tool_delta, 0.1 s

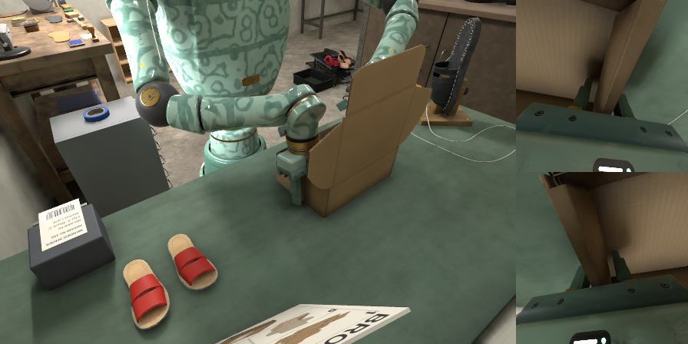R 84 479 504, 6 99 -12, 80 3 60, 36. L 276 477 637, 8 99 -11, 81 0 59, 36. Base. Camera 502, -3 63 78, 100 5 0

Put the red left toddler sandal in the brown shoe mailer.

R499500488 L498500489 B500500500
